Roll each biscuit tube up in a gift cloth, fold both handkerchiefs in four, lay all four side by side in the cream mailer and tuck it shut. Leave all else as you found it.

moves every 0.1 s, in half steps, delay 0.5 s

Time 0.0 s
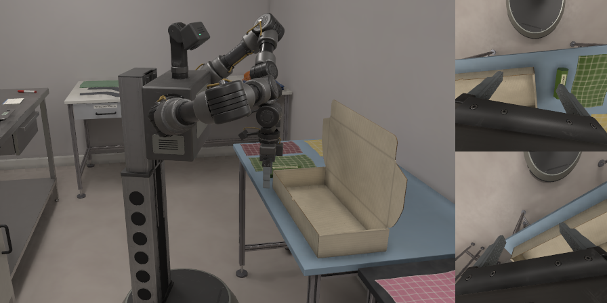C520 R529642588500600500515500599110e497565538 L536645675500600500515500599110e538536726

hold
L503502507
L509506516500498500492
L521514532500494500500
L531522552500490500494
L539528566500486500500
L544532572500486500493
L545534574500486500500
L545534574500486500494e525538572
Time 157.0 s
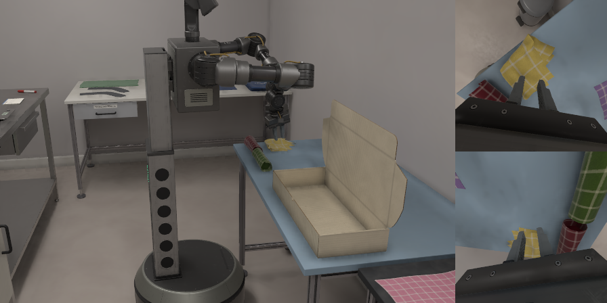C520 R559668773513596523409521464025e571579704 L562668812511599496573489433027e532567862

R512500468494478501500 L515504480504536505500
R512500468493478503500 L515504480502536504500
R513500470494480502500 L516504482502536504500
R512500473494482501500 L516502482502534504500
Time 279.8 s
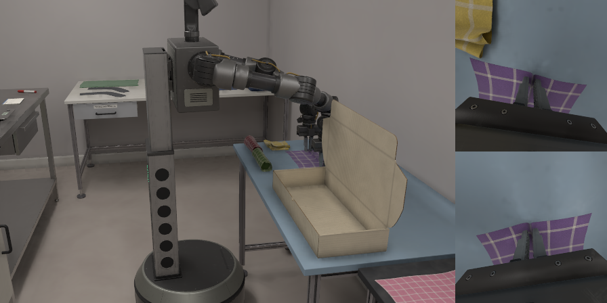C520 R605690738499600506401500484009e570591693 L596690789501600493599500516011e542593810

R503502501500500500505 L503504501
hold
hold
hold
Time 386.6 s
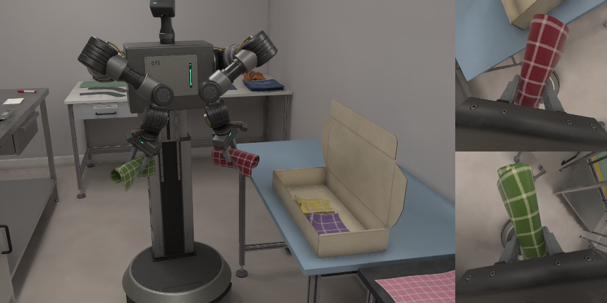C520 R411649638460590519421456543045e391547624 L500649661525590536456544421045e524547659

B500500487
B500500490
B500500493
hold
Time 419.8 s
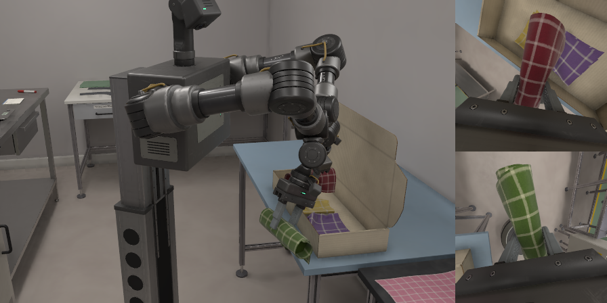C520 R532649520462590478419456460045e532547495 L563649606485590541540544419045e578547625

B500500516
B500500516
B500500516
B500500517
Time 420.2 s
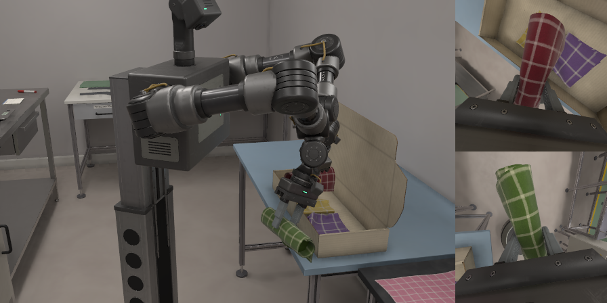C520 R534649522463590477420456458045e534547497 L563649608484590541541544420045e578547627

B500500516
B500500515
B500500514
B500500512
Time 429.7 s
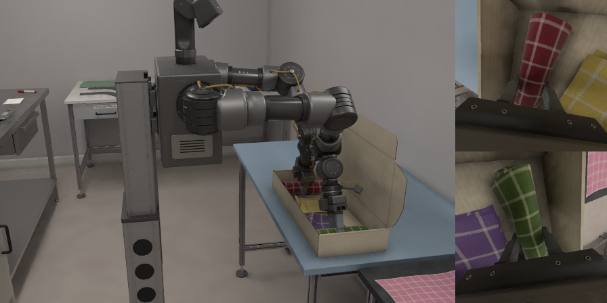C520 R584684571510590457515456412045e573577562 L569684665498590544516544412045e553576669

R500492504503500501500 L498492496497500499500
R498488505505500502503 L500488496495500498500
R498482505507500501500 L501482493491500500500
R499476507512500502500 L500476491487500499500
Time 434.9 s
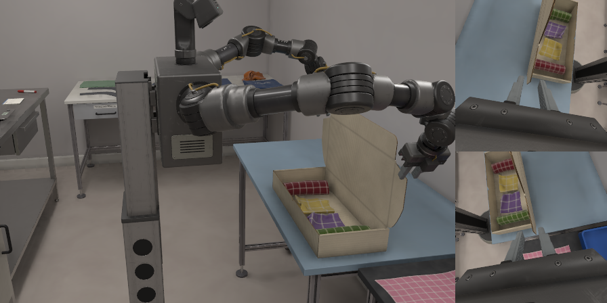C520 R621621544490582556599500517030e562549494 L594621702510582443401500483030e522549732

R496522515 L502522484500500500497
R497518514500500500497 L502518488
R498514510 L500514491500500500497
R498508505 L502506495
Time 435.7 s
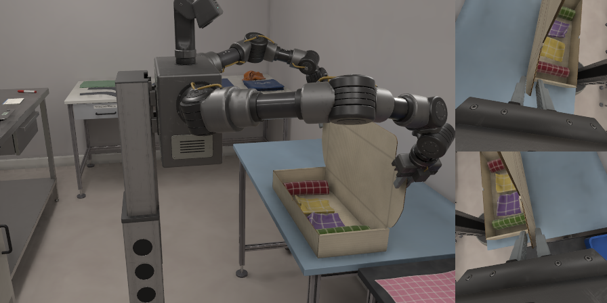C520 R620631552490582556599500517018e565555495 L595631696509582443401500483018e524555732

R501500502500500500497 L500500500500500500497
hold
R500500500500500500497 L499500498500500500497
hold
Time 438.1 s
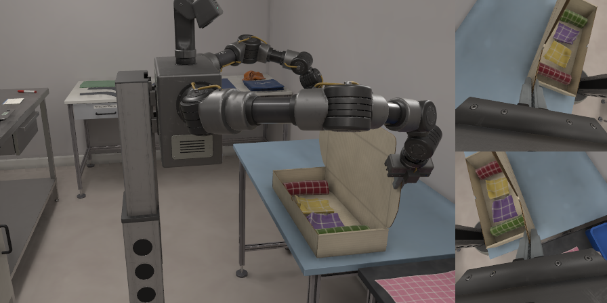C520 R618631552503582557600500495002e559558485 L593632695522582447407500462003e516557740

R489498505502528499500 L492500491498472501500
R489498505502528499500 L492500491500472500500
R490498507501528502500 L492500491500474500500
R490500507501528502500 L492500491498474501500
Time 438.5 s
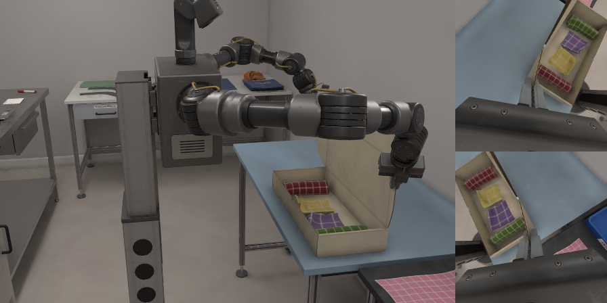C520 R616631552512582556598500478002e556559480 L592632695531582452415501447003e511559743

R490500507500526500500 L493500490498474501500
R492500508502522499500 L494500492500478500500
R494500507502516499500 L495500493500484500500
L498500494500492500500
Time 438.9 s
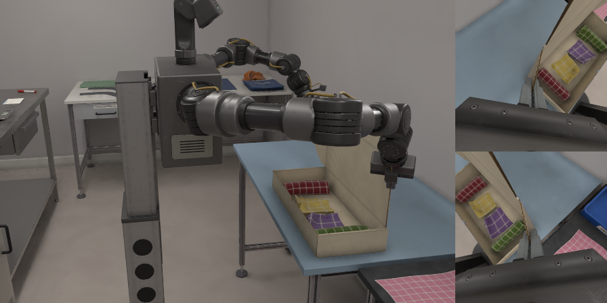C520 R614631552524582552591499460002e553561475 L590632693540582459427501431002e507560746

R499500503501502502500
L499500498498500501500
hold
L499500498
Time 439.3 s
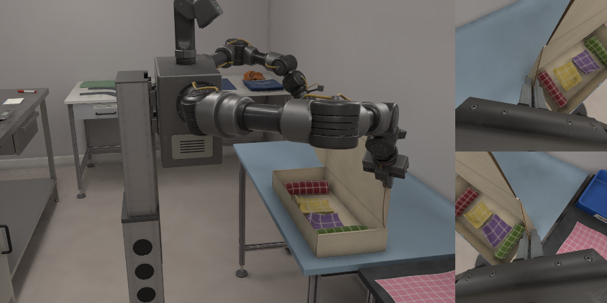C520 R612631553532582547583500444002e551561474 L589632692546582466440501420002e505561747

hold
hold
R497500503500506500500 L498500496500494500500
R496500506500514500500 L498500494500488500500
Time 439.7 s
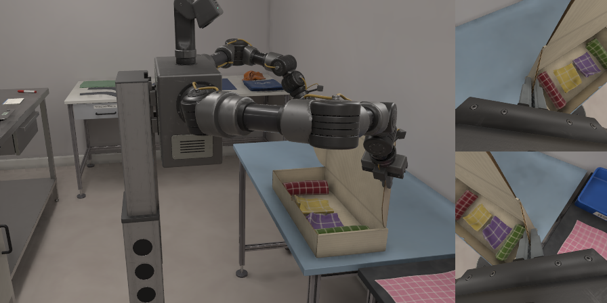C520 R612631554533582547582500442002e551561474 L589632692547582467443500418002e505561747

R494500507500520500500 L496500491500480500500
R493500509500526500500 L498500490500474500500
R491500510500530500500 L497500488500470500500
R491500510500530500500e515488520 L497500488500470500500
R494500511500530500500e517484523 L497500488500470500500
R494500511501530502500 L499500487500470500500
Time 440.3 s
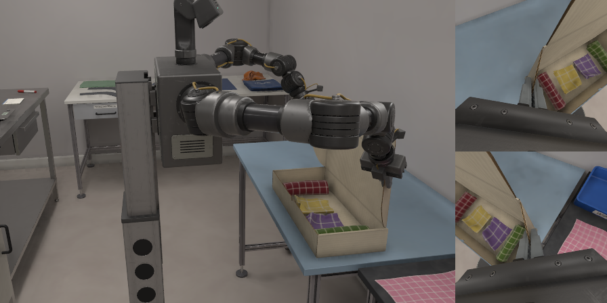C520 R612631554535582545579500438002e551561474 L588632691548582469446500416002e505561747

R495500513501530502500 L499500487500470500500
R497500512500528500500 L502500488500470500500e533480475
R497500512500528500500 L502500488498470501500
R497500512500530500500 L501500487500470500500
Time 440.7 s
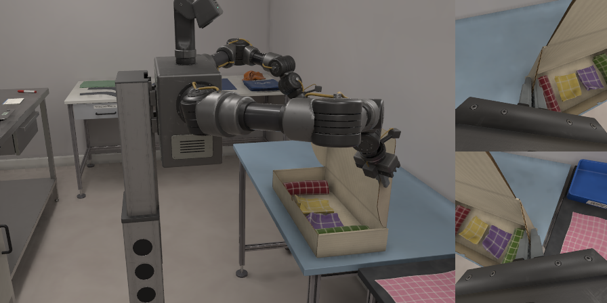C520 R611631555544582537565500424002e553561476 L588632690554582480464500407003e507560746

R497500512500530500500 L501500487500470500500
R497500514500530500500 L502500488500470500500
R497500514500528500500 L502500488500470500500
R497500514500530500500 L503500488500470500500
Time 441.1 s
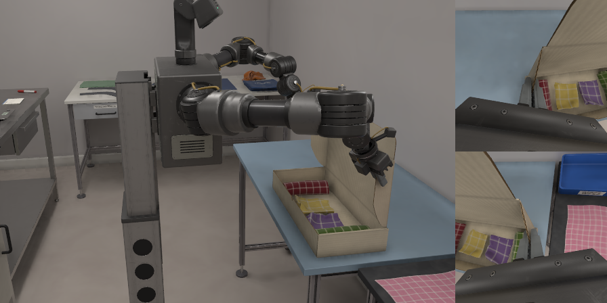C520 R610631558552582526545500411002e558557484 L587632687557582493488500401003e515557740

R499500513500530500500e524476566 L503500488500470500500
R499500513500530500500e520466572 L503500488500470500500e543468442
R499500513500528500500e517460573 L503500488498470501500e539458435
R499500513501528502500e512458578 L504500489500470500500e536456432
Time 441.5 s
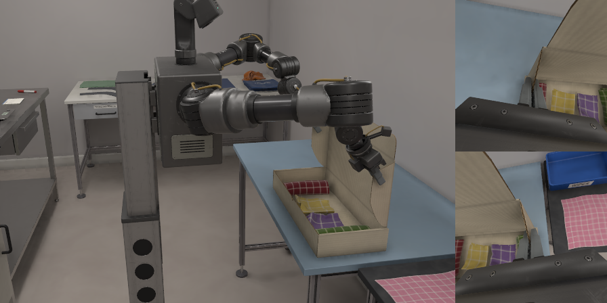C520 R609631559556582515527500404002e563555491 L587632686558582504507500400003e521554734

R499500513501530502500e510460578 L506500489500470500500e534458428
R499500513500530500500e507470576 L506500489500470500500e532460427
R502500514498530501500e505474572 L506500489500470500500e528466429
R504500514498528501500e501474572 L507500491500472500500e523478438
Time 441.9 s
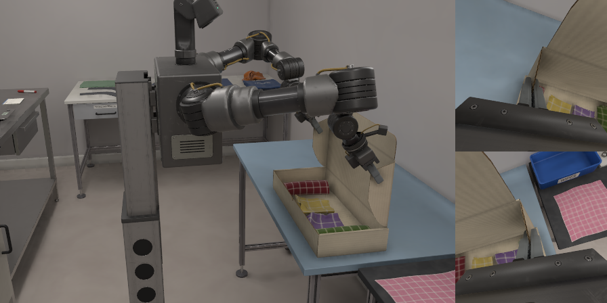C520 R609631562558582503505500400002e568550504 L588632683556582516528500404003e530550724

R503500512500524500500e501482556 L505500491500476500500e518486451
R502500510500518500500e501492537 L504500494500482500500e514488461
R501500506e501498522 L502500495500490500500
R500500504500502500500
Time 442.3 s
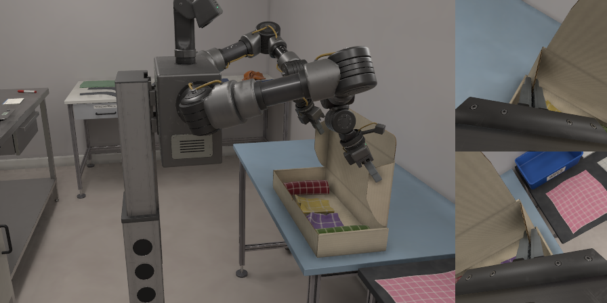C520 R609631564557582489481500402002e570541523 L589632681550582529551500414003e538540706

R499500503
hold
hold
hold
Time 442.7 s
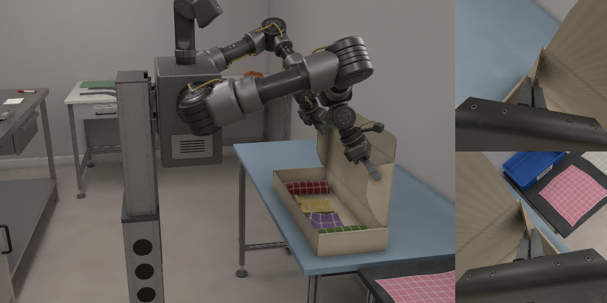C520 R610631566554582481466500406002e570539531 L590632680545582536563500422002e540538699

R500500500500494500508 L500500500500506500508
R499500498500488500519 L498500501500512500519
R498500496500484500500 L497500503498516501500
R498500494500480500516 L496498506501518502513
R497500493500478500500 L496498506500520500500
R499500492500478500509 L496500506500522500509
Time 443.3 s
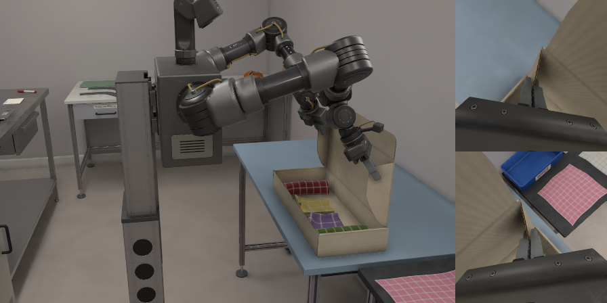C520 R610631566554582480465500406002e570539532 L590632680544582537564500423002e541538698

R499500492500480500500 L498500505500522500500
R499500492500480500506 L498500505500522500506
R499500492500482500500 L498498505500518500500
R500498496500484500500 L496498506500514500500
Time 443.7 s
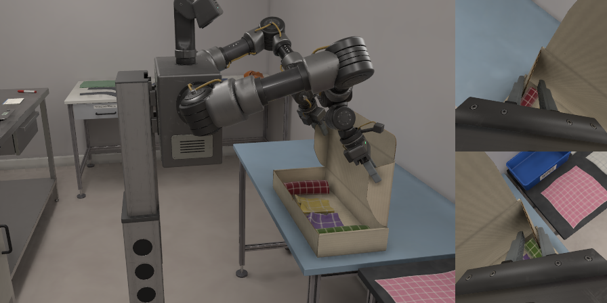C520 R609631565556582487476500403031e570539525 L589632681548582532555500416031e538538704

R499498498 L499498503500508500500
L498500501
hold
hold
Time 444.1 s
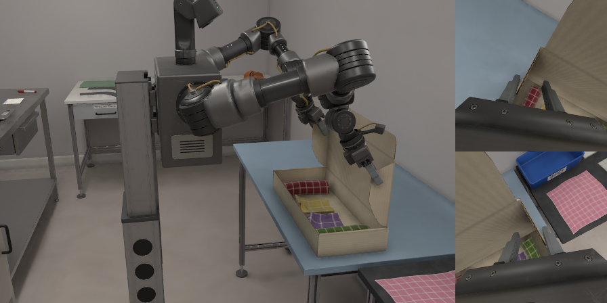C520 R609632563557582495490500400046e568540516 L589632682552582524542500409046e534539712

hold
hold
hold
R502500499
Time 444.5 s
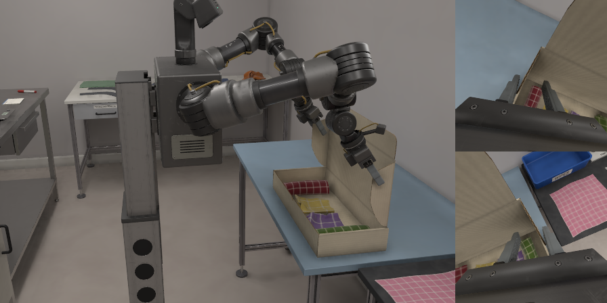C520 R609631563558582498496500400046e568540514 L588631682553582521537500407046e533539714

hold
hold
hold
R499500498500500500540 L500500500500500500540
R500500500500500500540 L500500500500500500540
R500500500500500500540 L500500500500500500540
R500500500500500500531 L500500500500500500529
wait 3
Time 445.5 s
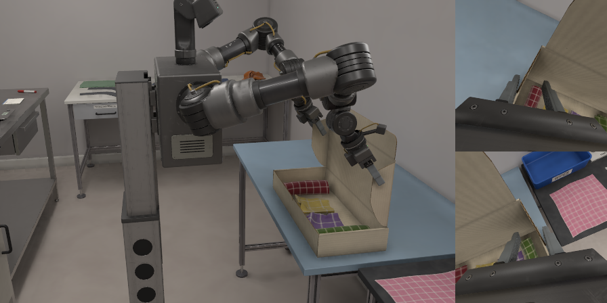C520 R609631563558582498496500400050e568540514 L588631682553582521537500407052e533539714

hold
hold
hold
R500500500 L502500499
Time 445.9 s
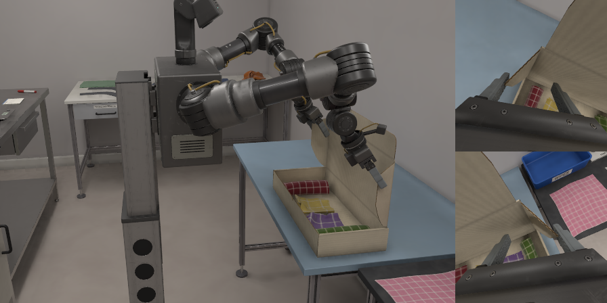C520 R609631563558582498496500400088e568540514 L588632682553582521537500407088e533539714

R503500501 L504500500 B498500501
R508500503 L509500500 B496500501
R512500502 L513498501 B494500500
R516498502 L516498502 B492500500
R520500502 L521498504 B490500500
R524500505 L524500505 B488500500
R527498506 L526500504e503500497 B487500500
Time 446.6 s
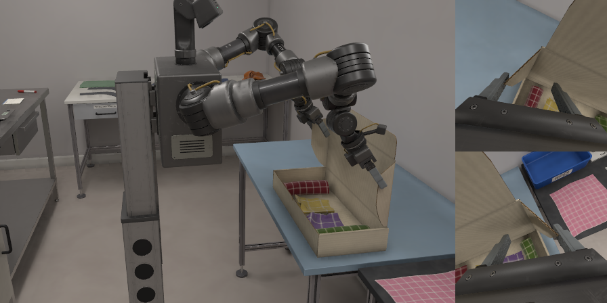C520 R609632563558582498496500400089e568541514 L588632682553582522537500407088e533539714

R529498507 L528500505 B486500500
R531498506e501498508 L531498506 B485500500
R531500506 L532500508 B484500500
R534498507 L531500506 B484500500
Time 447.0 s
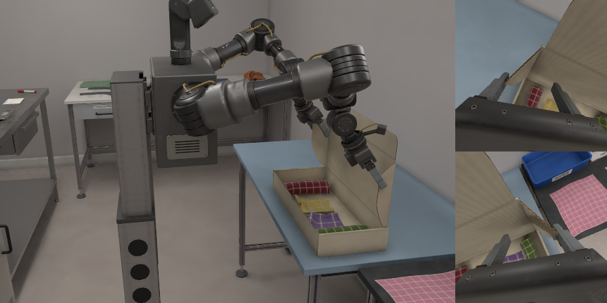C520 R609632563557582498496500400088e565541513 L589631682553582522537500407088e530540713

R533498505 L531498506 B485500500
R533500505 L533498505 B485500500
R531500506 L533500505 B485500500
R528500505 L530500504 B486500500
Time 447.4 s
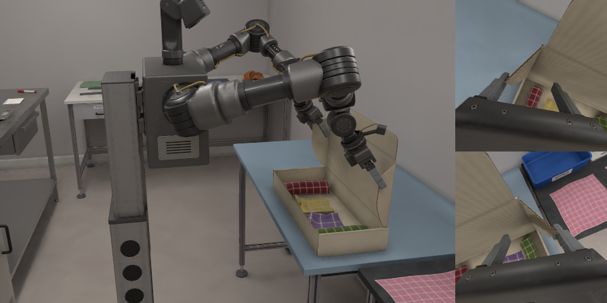C520 R609632563557582498496500400088e559542513 L588632682553582522537500407088e525541711

R526498504 L526500504 B488500500
R524500505 L524500505 B489500500
R522500506 L521500504 B490500500
R517500504 L517500504 B492500500
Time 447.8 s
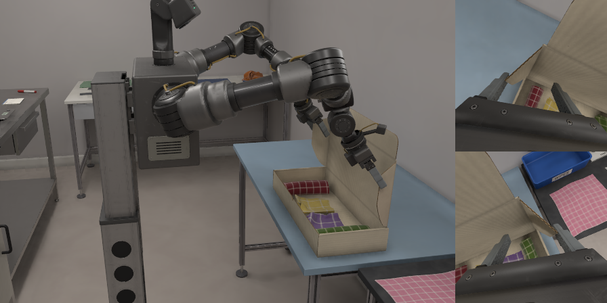C520 R609632563557582498496500400088e553543514 L588631682553582522537500407088e519542709

R512500503 L512500503 B495500500
R507500501 L507500501 B497500500
L504500500
hold
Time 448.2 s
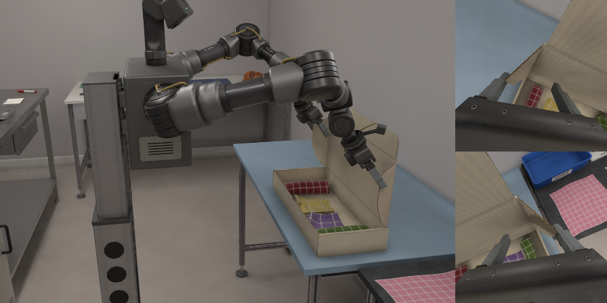C520 R609631563557582498496500400088e549545515 L588632682553582522537500407088e515544706

hold
R500500500501500502497 L500500500499500503497
R500498500500500504500
R503498501499500507497 L500498500498500505500
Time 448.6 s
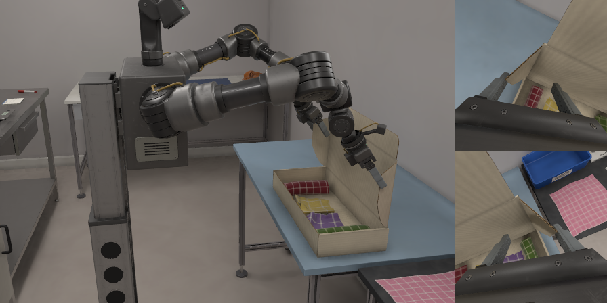C520 R609631563558582498496500400088e547545515 L588631682553582522537500407088e513545705

R503498501500498509497 L500496500497500508497
R503498501500498511497 L499496503496500511500
R500496500499498513497 L498496501495500513497
R497496499501498522497 L498496501493502518500
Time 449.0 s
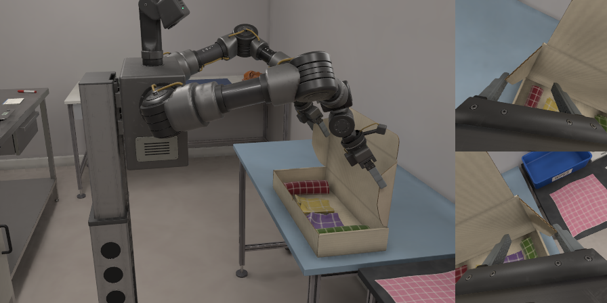C520 R609631563557582498496500400086e546545515 L588631682552583521537500407088e513545705

R495496498499498529497 L496496500491504526497
R495496498501496532497 L494496501489504531500
R495496498499496533497 L493496499488504532497
R492494497499496533497 L491494500488504532500
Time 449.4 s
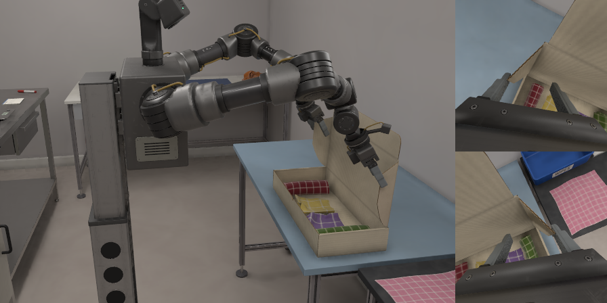C520 R610631563550587498497499400080e547545517 L588631683546587519537500407079e514544704

R490494498500494535500 L491494500488506532497
R490492498500494535497 L489494500488506533500
R490492498499494533500 L489494500489506531497
R492494497499496527497 L491492500491504526500
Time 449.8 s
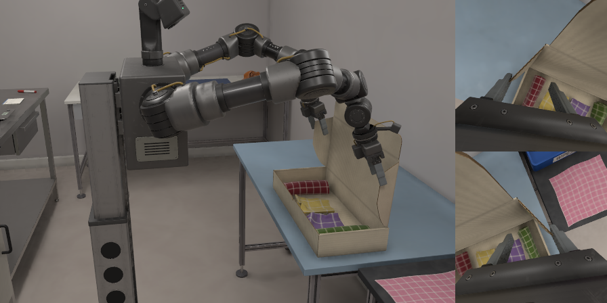C520 R609630563534594499499500400074e547545519 L587630683531594513535501406073e515544702

R493494499498496520500 L493492499494502520497
R496496500498498512497
L497498497500502504497
R497498499500500500497
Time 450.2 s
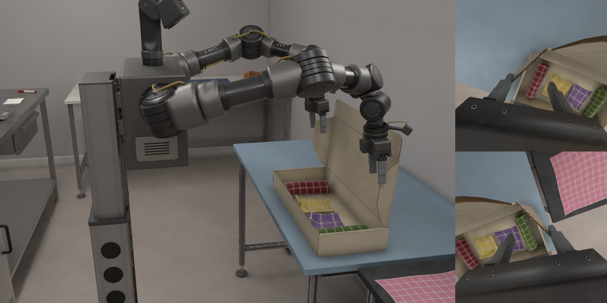C520 R607629562507600500504500400069e548546532 L585629683507600503531500405067e520546691

L499498498500500500497
R500500500500500500497
L500500500500500500497
R500500500500500500497
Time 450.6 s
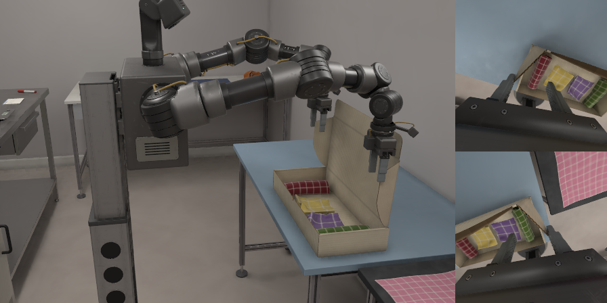C520 R606628562498600500505500400063e549548540 L585628683498600500530500404061e523548684

L500500500500500500497
R500500500500500500497 L500500500
L500500500500500500497
R500500500500500500497 L500500500
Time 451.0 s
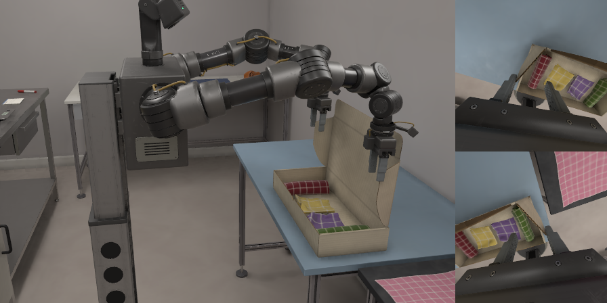C520 R606628562498600500505500400057e549548541 L584628682498600500529501404055e523548683

L500500500500500500497
R500500500500500500497
L500500500499500498497
R500500500500500500497
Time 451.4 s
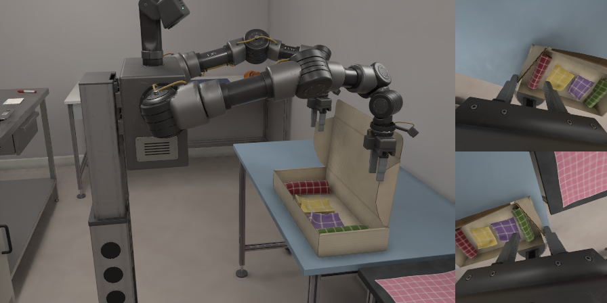C520 R606628562498600499505500400051e549548541 L584628682498600500529501404050e523548683

L500500500500500500497
R500500500502500499497
R500500500 L499500498500500500497
R500498500500500500497
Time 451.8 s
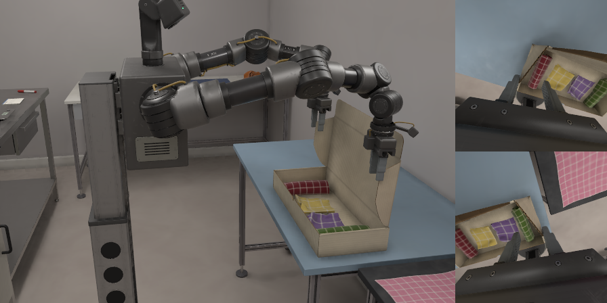C520 R606628562498600499505500400045e549548541 L584628682498600500529501404044e523548683

L500498500500500500497
R499498503500500500497
L501500502500500500497
R499500498500500500497
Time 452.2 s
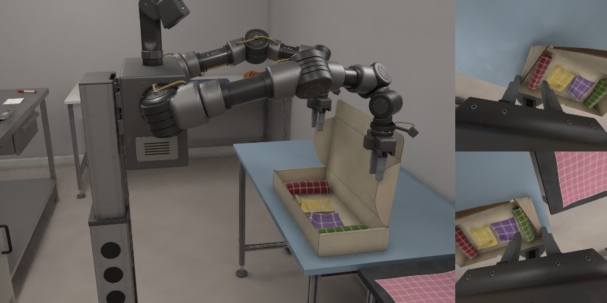C520 R606628562498600500505500400040e549548540 L584628683498600500529501404038e523548683

L499500498500500500497
R500500500500500500497
L500500500500500500497
R501500502500500500497
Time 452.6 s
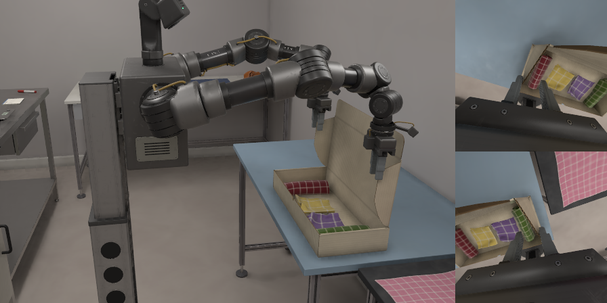C520 R606628562498600500505500400034e549548541 L584628683498600500529501404032e523548683

L500500500500500500497
R500500500500500500497
L500500500500500500497
R500500500500500500497
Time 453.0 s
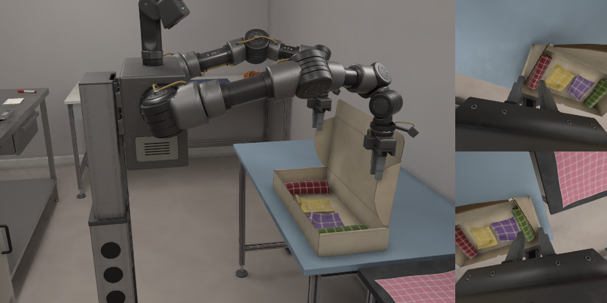C520 R606628562498600500505500400028e549548540 L584628682498600500529501404027e523548683

L500500500500500500497
R500500500500500500497
L499500498500500500497
R500500500500500500497
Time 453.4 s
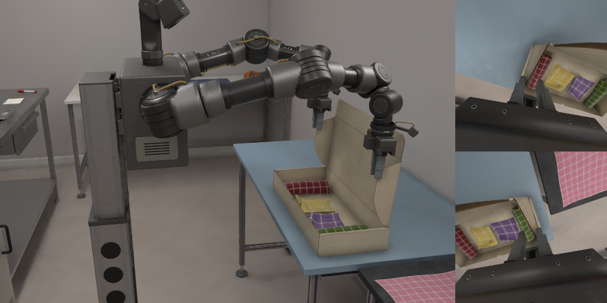C520 R606628562498600500505500400022e549548541 L584628682498600500529501404021e523548683

L500498500500500500497
R500500500500500500497
L500500500500500500497
R500500500500500500497
